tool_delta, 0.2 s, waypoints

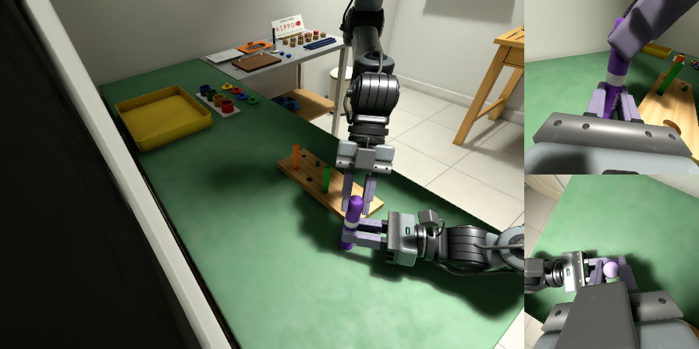R 149 400 339, -16 84 -51, -96 0 30, 27. L 149 481 341, -93 14 34, 35 0 94, 25. Base. Camera 535, -5 67 74, 100 8 0

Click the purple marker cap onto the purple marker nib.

R491499511499499501473 L499501500500500500475 B500500500
